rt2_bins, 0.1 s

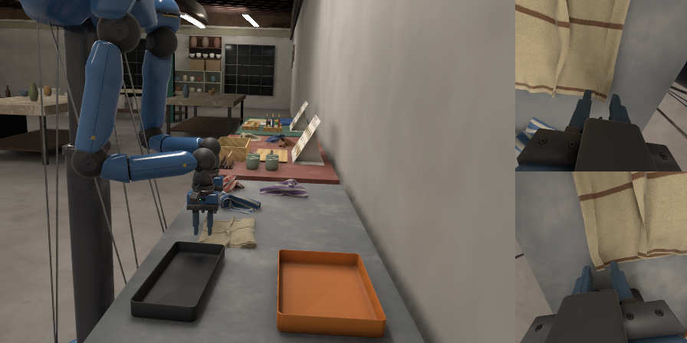R 299 -144 850, 0 0 -100, 100 8 0, 31. L 284 74 850, 0 0 -100, -100 -7 0, 32. Base. Camera 523 -1439 1342, -4 97 -22, 100 5 4

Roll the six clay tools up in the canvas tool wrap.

0 127 128 125 128 128 128 170 128 128 125 128 128 128 168 128 128 128
